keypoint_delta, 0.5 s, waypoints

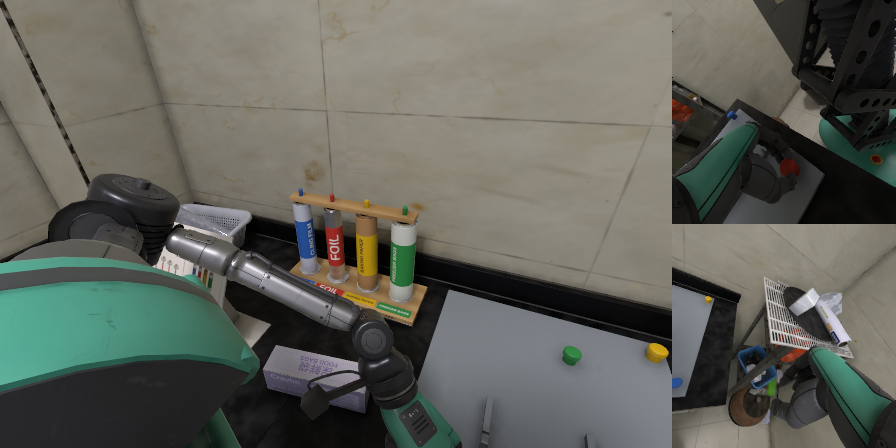R 467 235 -98, 0 100 0, 86 0 52, 11, tips 14 28 124, 15 65 125, 7 44 74, -10 41 66, -22 39 60. L 71 535 202, 0 100 0, -58 0 81, 19, tips 16 -30 124, 24 -63 125, 7 -65 125, -10 -41 58, -21 -40 52. Base. Head 51 28. Camera 1366, -3 51 86, 100 6 0

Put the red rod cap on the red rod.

R500500500496500498504500502t499500500i500500501m500500500r500500499l500500500 L495450527506501486493501513t501489498i499506499m499506498r500499499l500498499 B500500500 E500501
